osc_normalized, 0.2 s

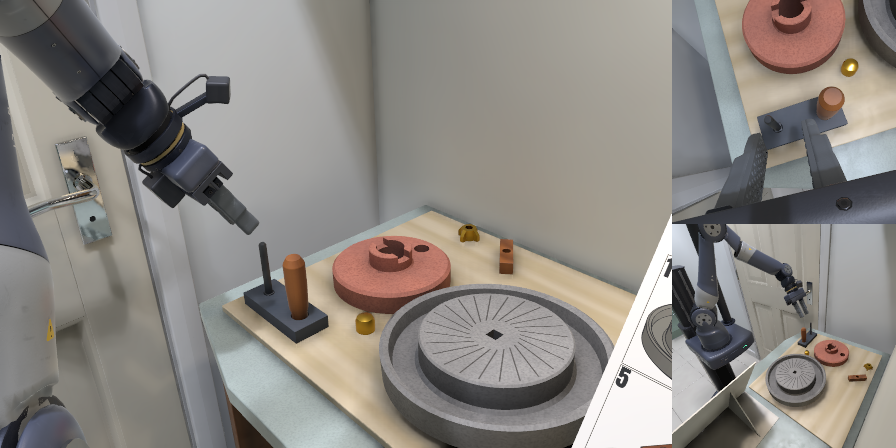R 390 348 158, 54 -5 -84, -2 -100 5, 32. Base. Camera 101 -286 486, 50 74 -45, 81 -59 -7

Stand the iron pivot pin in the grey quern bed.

[0.064, 0.072, -0.141, 0.058, 0.066, 0.018, 0.42, 0.000, 0.000, 0.000]
